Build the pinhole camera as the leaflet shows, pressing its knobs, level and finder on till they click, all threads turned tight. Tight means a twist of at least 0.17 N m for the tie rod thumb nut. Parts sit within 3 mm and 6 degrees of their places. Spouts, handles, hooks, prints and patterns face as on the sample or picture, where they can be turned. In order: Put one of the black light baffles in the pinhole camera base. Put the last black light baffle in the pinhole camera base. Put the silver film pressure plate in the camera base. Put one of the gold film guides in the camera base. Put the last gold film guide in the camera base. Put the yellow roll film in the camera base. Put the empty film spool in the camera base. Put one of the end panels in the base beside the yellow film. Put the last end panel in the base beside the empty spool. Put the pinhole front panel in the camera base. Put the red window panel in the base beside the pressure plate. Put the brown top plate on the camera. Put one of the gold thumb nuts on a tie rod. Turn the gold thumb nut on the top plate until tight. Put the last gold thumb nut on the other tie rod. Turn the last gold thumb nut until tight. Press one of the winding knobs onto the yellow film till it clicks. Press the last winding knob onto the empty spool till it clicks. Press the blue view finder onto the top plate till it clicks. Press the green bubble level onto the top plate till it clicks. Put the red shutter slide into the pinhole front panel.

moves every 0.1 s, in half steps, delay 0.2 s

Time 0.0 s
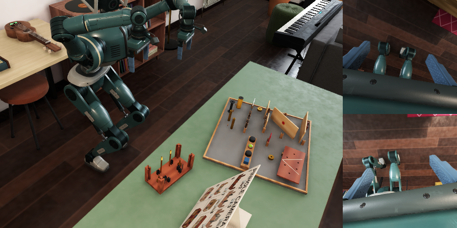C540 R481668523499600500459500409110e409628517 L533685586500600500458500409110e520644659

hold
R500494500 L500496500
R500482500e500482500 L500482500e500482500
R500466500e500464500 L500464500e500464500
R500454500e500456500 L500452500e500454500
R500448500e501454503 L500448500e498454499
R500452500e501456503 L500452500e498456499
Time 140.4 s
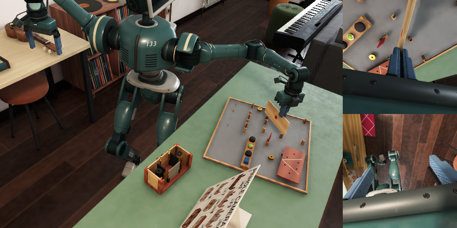C540 R393648507500600501405500530110e377608578 L641705494501600499596500527004e615663565

L406494445499524502500
L406494445499524502500
L406494445500524500500
L406494445500524500500
L404494444499526502500
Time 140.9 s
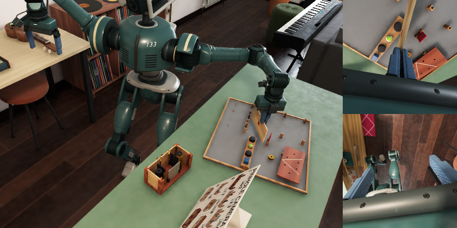C540 R393648507500600501405500530110e378608578 L615703479500600499600500503004e617663553

L404496444499526502500
L406494445500524500500
L405494447500524500500
L403494446499524502500
L404494444499524502500
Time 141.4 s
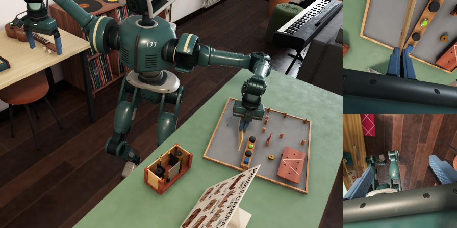C540 R393648507500600501405500530110e378608578 L589701464500600499598500480004e615663533

L406494445500526500500
L406494445500526500500
Re501500498 L406494445500524500500e448496417
L406494445499524502500
L404494444499524502500
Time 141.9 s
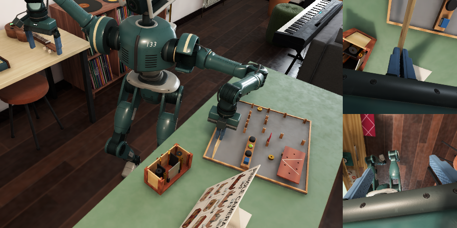C540 R393648507500600501405500530110e378608578 L563700450500600500591500457004e605665509

L405496447500524500500
L406496445498522499500
L411500447498516499500
L418502452499512502500
L434506461499508502500
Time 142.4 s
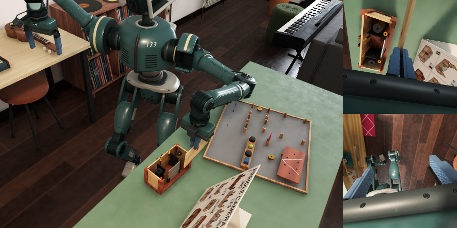C540 R393648507500600501405500530110e378608578 L537698435500600500579500439004e587664488

L450510470
L468516482
L484518491
hold
L498502499
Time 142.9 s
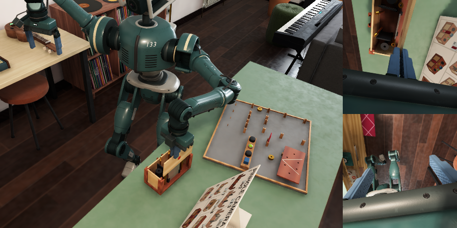C540 R393648507500600501405500530110e378608578 L521700425499600500575501434004e571664479

hold
L500500500
hold
L502502501501502498500
L499504502
L499508502
L500512500
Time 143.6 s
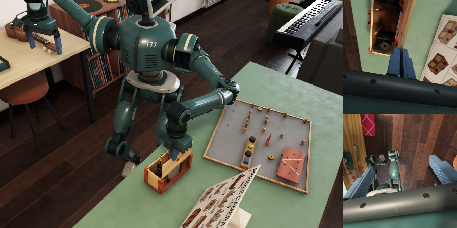C540 R393648507500600501405500530110e378608578 L520702425499600500575500434004e571664479

L501512498
L500510500
hold
L500502500
hold
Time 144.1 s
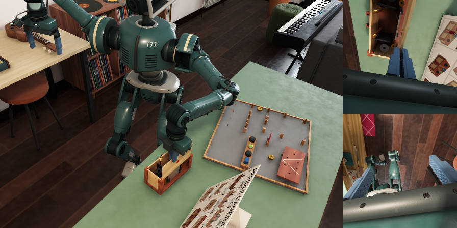C540 R393648507500600501405500530110e378608578 L520705425500600500575500433004e571665479

hold
L500510500
L500522500
L500536500
L500544500
L500548500
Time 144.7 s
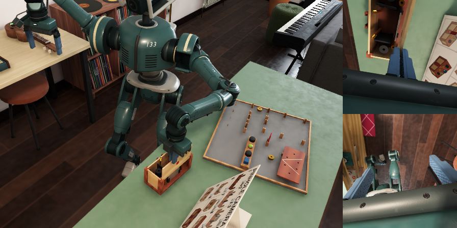C540 R393648507500600501405500530110e378608578 L520707425500600500575500433004e571666479

L500546500
L500538500
L500530500
L500520500
L500512500
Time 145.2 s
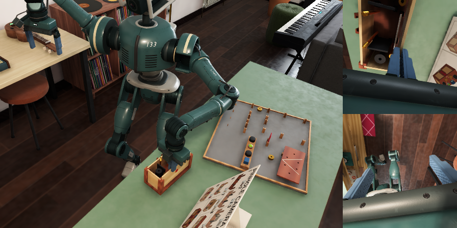C540 R393648507500600501405500530110e378608578 L520719425500600500575500433004e572671480

L498506499
hold
hold
hold
L500500500
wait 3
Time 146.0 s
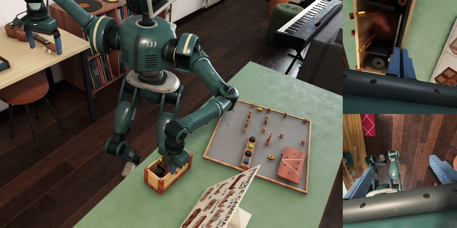C540 R393648507500600501405500530110e378608578 L520722425500600500575500433004e572672480

L500500500500500500510
L500500500500500500506
hold
hold
hold
hold
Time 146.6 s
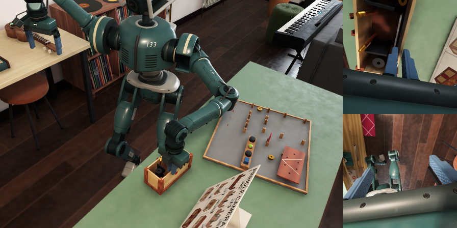C540 R393648507500600501405500530110e378608578 L520722425500600500575500433009e572672480

L500488500
L500470500
L502446501
L512430503
L546438509500498500500
L582458517502496501540
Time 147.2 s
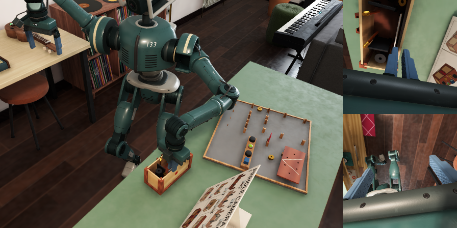C540 R393648507500600501405500530110e378608578 L520716425499600500575500433009e572670480

L602482521502496501540
L605500523500494500540
L605514525500494500540
L605518523500494500540
L606520521501494498540
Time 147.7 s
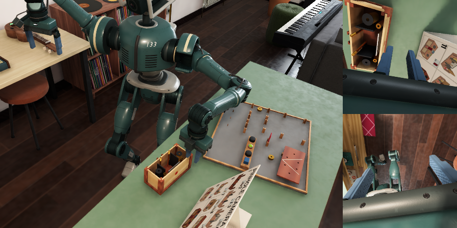C540 R393648507500600501405500530110e378608578 L541706429499600500577500436033e586667488

L606520521501494498540
L604520522500494500540
L605520523500494500540
L606520521500494500532
L606520521500494500500
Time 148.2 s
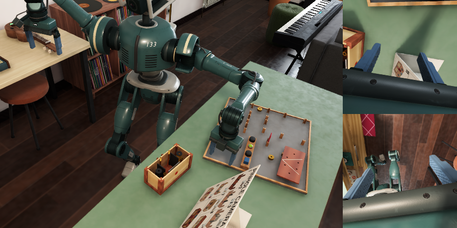C540 R393648507500600501405500530110e378608578 L570712435499600500580500441078e601667503

L605520523500494500500
L604520522500494500500
L604520520498492499500
L605520523501492498500
L605520523501494498500
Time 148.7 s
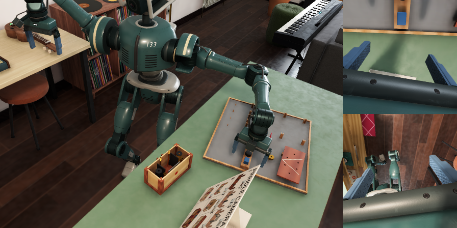C540 R393648507500600501405500530110e378608578 L599717441499600499584501445110e609666516

L604520520498494499500
L604520522498494499500
L604522522500494500500
L597522522
L585524519500496500500
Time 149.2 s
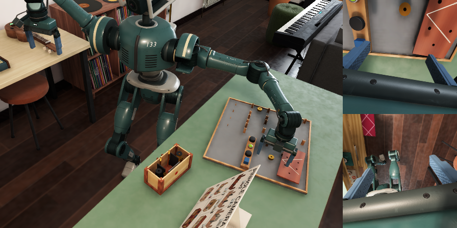C540 R393648507500600501405500530110e378608578 L627723447499600499587500451110e611666521

L570524514
L554522512
L532520507499500497500
L516518503
L508510501
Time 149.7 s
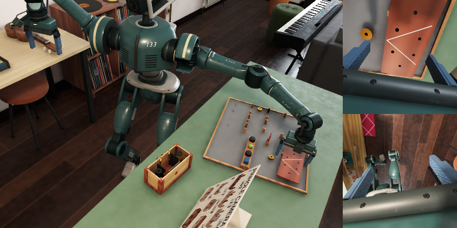C540 R393648507500600501405500530110e378608578 L649729452499600499588501453110e609668515

hold
hold
hold
L500508500500500500492
L498518499
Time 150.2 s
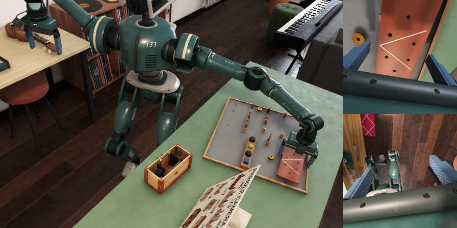C540 R393648507500600501405500530110e378608578 L651732452500600499588500453110e608669514

L498524499
L500526500
L501520498
L500512500
L500506500
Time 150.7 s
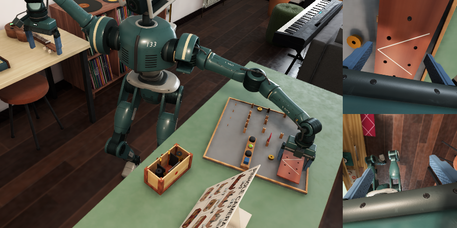C540 R393648507500600501405500530110e378608578 L651737452500600499588500453102e607671513

hold
hold
L500500500500500500460
L500500500500500500460
L500500500500500500460
L500500500500500500460
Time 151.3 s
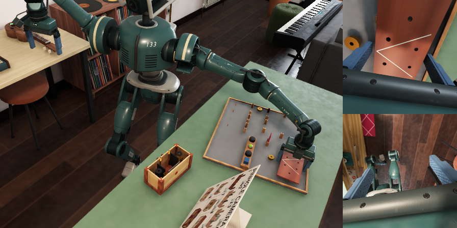C540 R393648507500600501405500530110e378608578 L651738452500600499588500453101e607671512

L500500500500500500490
L500500500500500500490
L500500500500500500490
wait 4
L496486498
L488472497
L465462496
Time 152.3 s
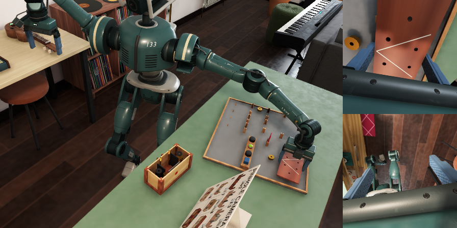C540 R393648507500600501405500530110e378608578 L651738452500600499588500453089e607671512

L438460493500502500500
L415464490500504500500
L399472488502504501500
L391478486502506501500
L389480486499508502500
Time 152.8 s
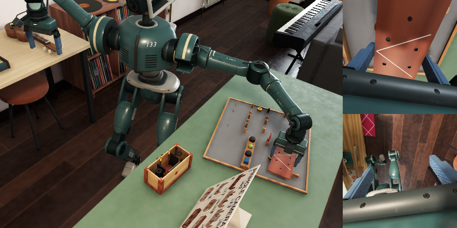C540 R393648507500600501405500530110e378608578 L636729450500600499588499452089e611666521

L390482488499506502500
L390484488501506503500
L391486486502508501500
L391484486500508500500
L391484486499506502500
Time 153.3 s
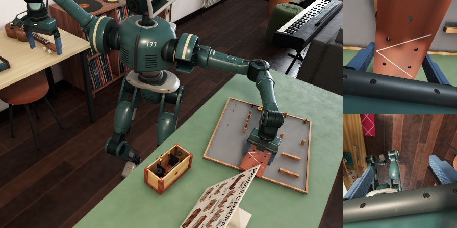C540 R393648507500600501405500530110e378608578 L606723447500600499584500446089e612665523

L391484486501506503500
L390484488502506501500
L390484488500506500500
L391484486500506500500e470506448
L391484486500508500500e461506442
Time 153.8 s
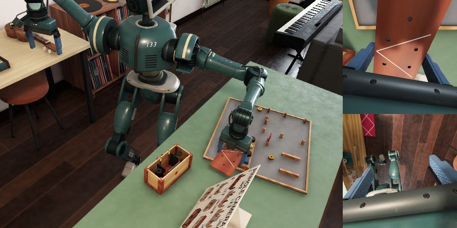C540 R393648507500600501405500530110e378608578 L576719443500600499581500442089e608668514

L390484488500508500500
L390486488501506503500
L391484486499506502500
L391486486500506500500
L397488487500506500500
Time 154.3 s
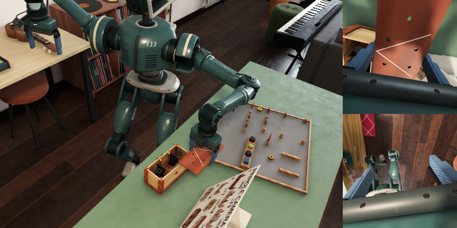C540 R393648507500600501405500530110e378608578 L546715440499600500577501437089e597671498

L407492489
L421500491499502502500
L439506491
L463512495
L481514499
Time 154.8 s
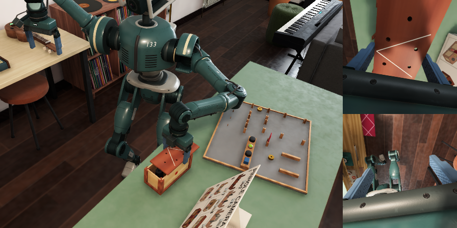C540 R393648507500600501405500530110e378608578 L521713437499600500575501434089e580673484

L494510500
hold
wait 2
L503504499
L503506499
L500508500
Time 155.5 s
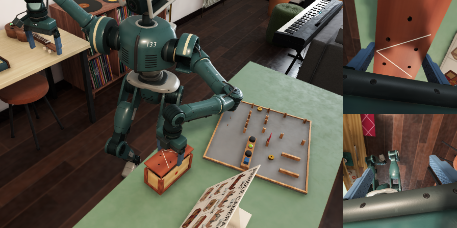C540 R393648507500600501405500530110e378608578 L517715436499600499575501434089e577674482

L500510500
L500512500
L500512500
L500512500
L500510500
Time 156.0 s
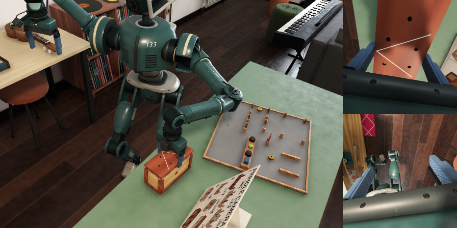C540 R393648507500600501405500530110e378608578 L518718436499600500575501434089e577675483

L500510500
L500510500
L500512500
L500512500
L500508500
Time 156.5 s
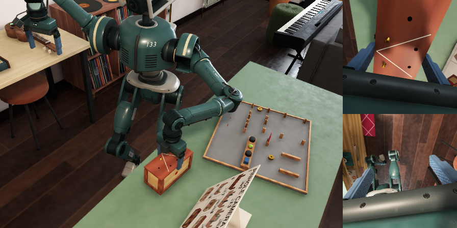C540 R393648507500600501405500530110e378608578 L518721436499600500575501434089e577676483

hold
L500504500500502500500
hold
L500500500500500500500
hold
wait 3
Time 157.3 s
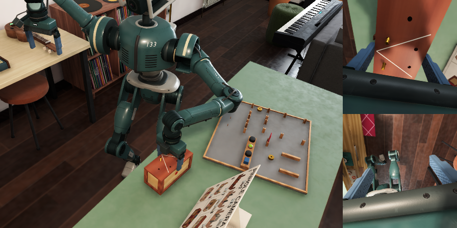C540 R393648507500600501405500530110e378608578 L518722436499600499575500434089e577677483

L500500500500500500510
L500500500500500500508
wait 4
L500494500
L500484500
L500466500
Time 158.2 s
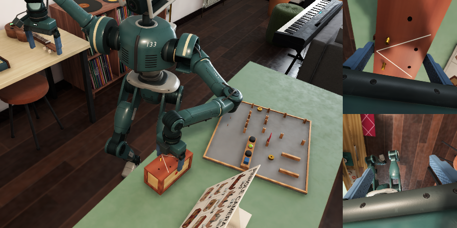C540 R393648507500600501405500530110e378608578 L518722436499600499575500434097e577677483

L500454500
L500452500
L500458500
L500470500
L500482500
